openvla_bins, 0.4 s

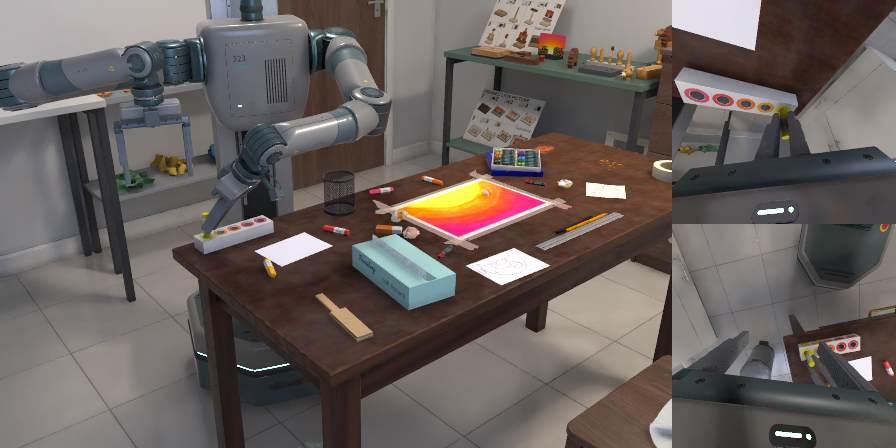R -406 -115 1543, 2 91 41, 96 -14 26, 128. L -286 3 1537, -54 65 54, -39 38 -84, 14. Base. Camera 686, -2 -91 -41

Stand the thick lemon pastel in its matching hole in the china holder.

128 128 128 128 128 128 255 128 135 131 128 128 128 1 128 128 128
